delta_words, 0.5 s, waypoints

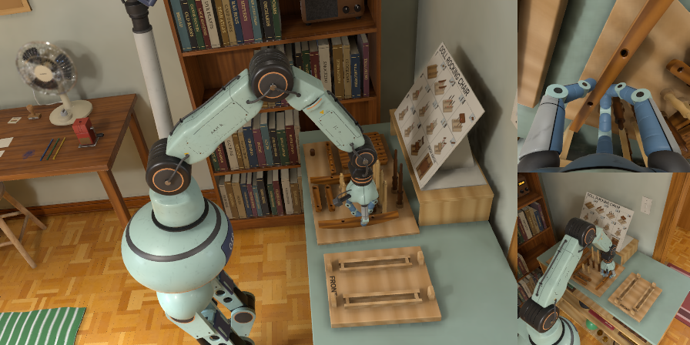R 156 1104 1090, 0 100 0, -1 0 100, 12, tips 0 -21 147, 6 8 144, -7 8 143. Base. Camera 1165, -9 63 77, 99 15 0

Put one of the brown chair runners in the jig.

R right 9 up 42 near 98 tipnear 1 tipleft 1 close 12t500513494i493491494m506493496
